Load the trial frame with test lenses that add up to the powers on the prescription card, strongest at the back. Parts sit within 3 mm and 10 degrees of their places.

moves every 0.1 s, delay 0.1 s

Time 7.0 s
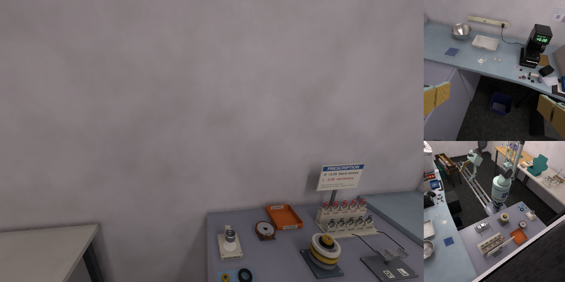C520 R695584266562577516523502403176e549447243

hold
R500500503500499500500
R499502507500497501500
R498504515500494502500
R498506523500491503500
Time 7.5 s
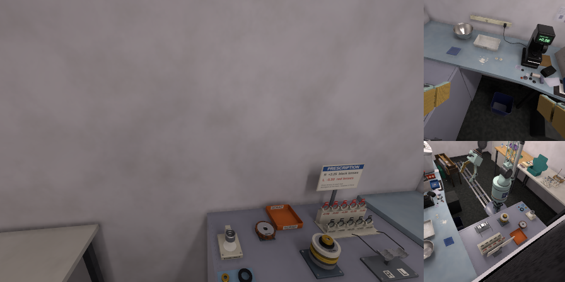C520 R694584267561578517525502403176e549447243

R497508533500487503500
R496510541501484504500
R494511547503482504500
R494511549504480504500
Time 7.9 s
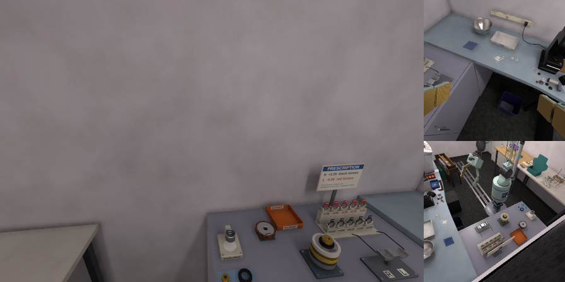C520 R693589284552581529545503411176e558447244

R494512550506480503500
R495512551507480502500
R494512551508480501500
R494512550509480500500
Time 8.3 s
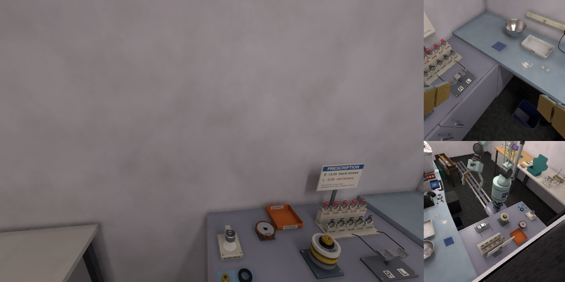C520 R691593301541580544564509424176e568448246

R495512551510480498500
R495512551511481497500
R495512552512482496500
R494513553513483495500
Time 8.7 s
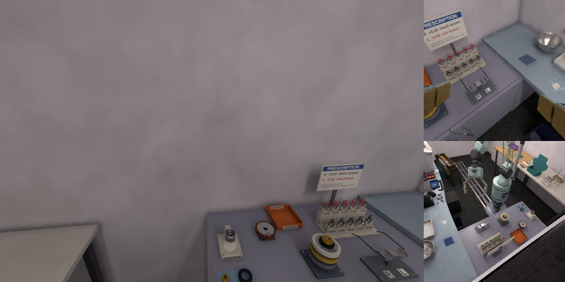C520 R689598322529574561582514444176e583450250

R494513554513484493500
R494513554513485491500
R495512552512487490500
R495512548511489490500
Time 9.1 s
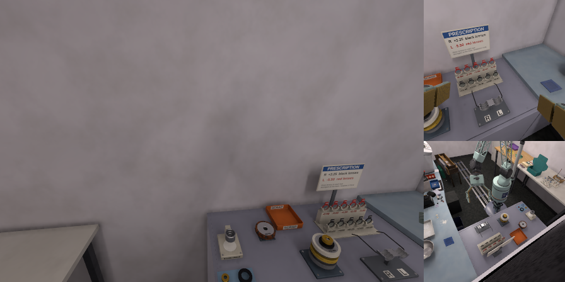C520 R686604344521561576593511465176e601455258

R495511541510491491500
R496509533509493492500
R498506524507495494500
R499504516505497495500
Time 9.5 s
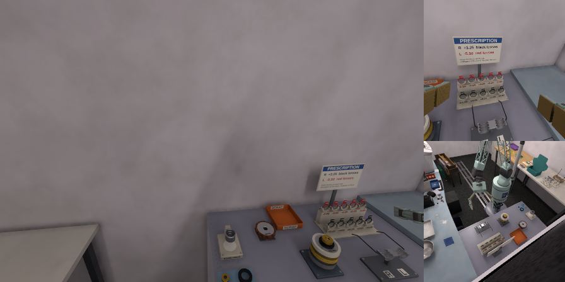C520 R685608360518550585597503478176e615461267

R499502508
R500501503
hold
hold
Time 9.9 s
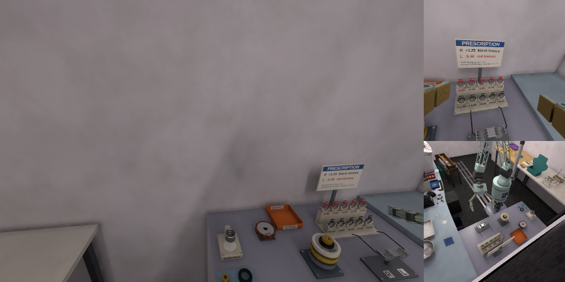C520 R685609363518547586598500479176e620463270

R502505506500499500460
R504512513499497500460
R509523523498496500460
R512530531497494500500
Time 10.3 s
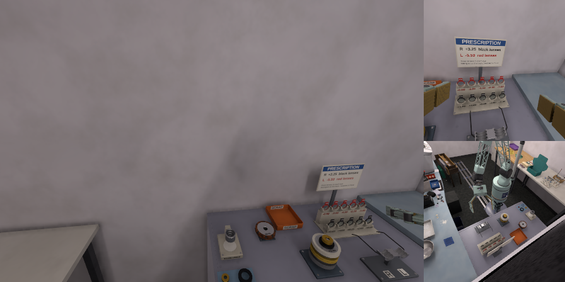C520 R686612367516548586598500482173e622465272

R515535537496494500460
R515539540496494500460
R514539540496494500460
R514540540496494500460
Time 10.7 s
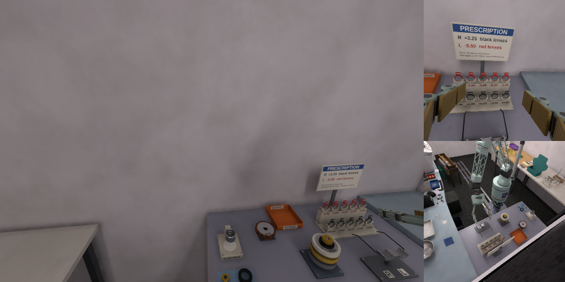C520 R691626382507552585600500492117e636475284

R513540540495493499460
R511540541496493499460
R510539541496494499460
R509538540496495499467
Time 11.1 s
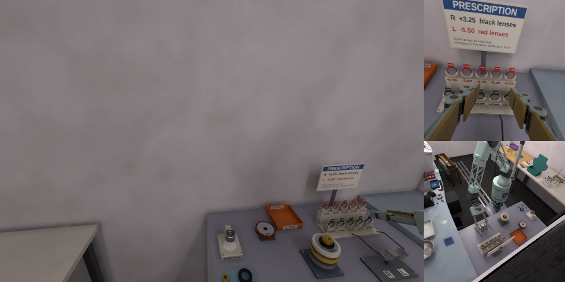C520 R697645401497558581600500504052e650493302

R506533535497495499500
R503529529497496499500
R501520520498498499500
R499512513499499499500
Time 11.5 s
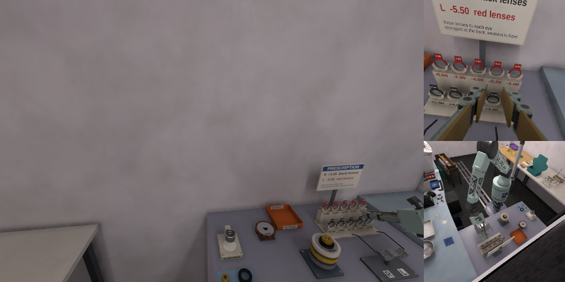C520 R699656412491562578599501511034e655502311

R500505506
hold
R500501500
hold
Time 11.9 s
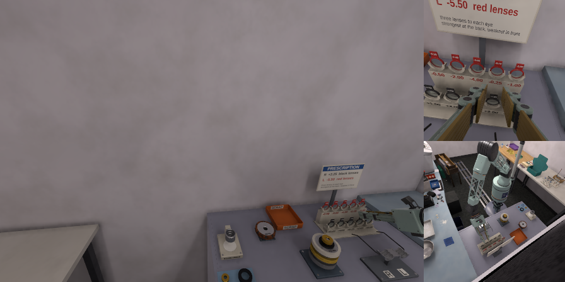C520 R699658415491562578599500512034e656505314

hold
hold
R500503502
R500507505
R499511507
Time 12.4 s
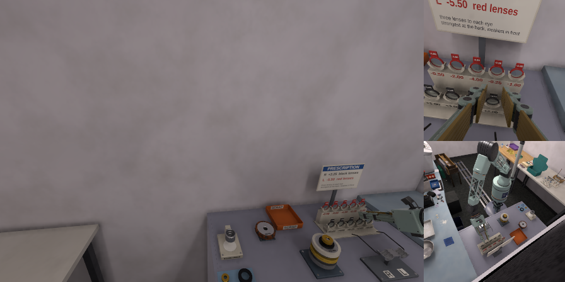C520 R699659415491562578599500511034e656505314

R499511508
R499508506
R500505504
hold
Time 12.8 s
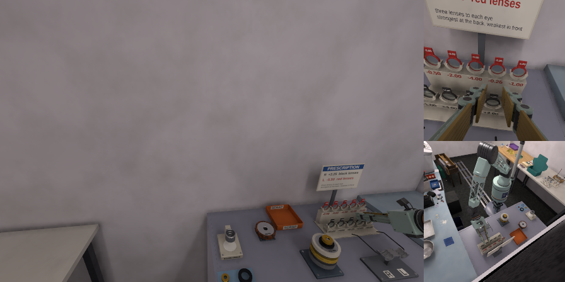C520 R698663418491562578599500511034e657509317

R500501501
R500500500500500500481
R500500500
hold
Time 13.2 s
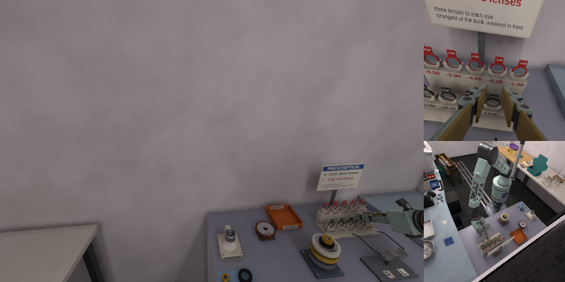C520 R698664418491562578599500511031e657509318

hold
R500499500
R500490500
R500480499500500500495
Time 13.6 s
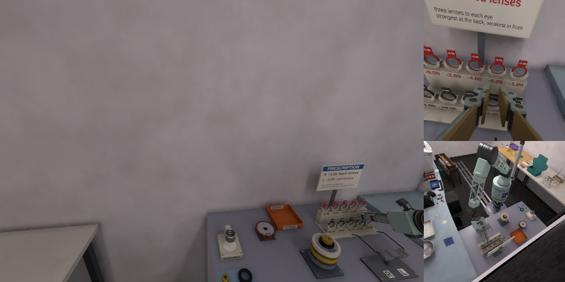C520 R698663418491562578599500511018e657509318

R497473492
R494472483
R489475469
R486479457
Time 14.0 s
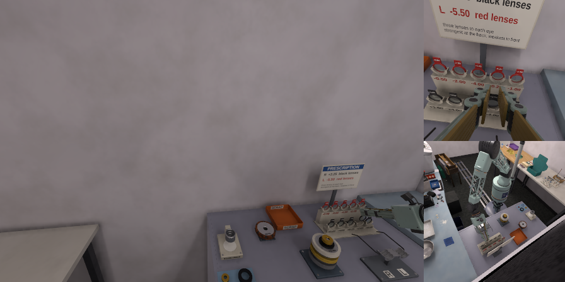C520 R697653413492562578599499511018e653502313

R483484450
R482488448
R482490448
R482492448
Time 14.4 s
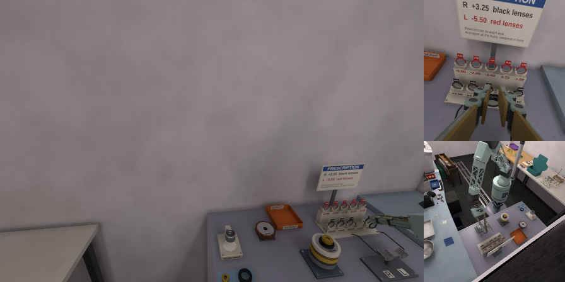C520 R690646393493562579600498510018e649491301

R483495451
R484499457
R488506468
R492512479
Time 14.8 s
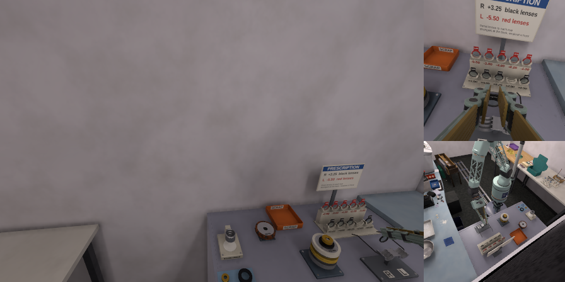C520 R683645373493562578599499510018e647484287

R496515491
R499512498
R500507501
hold
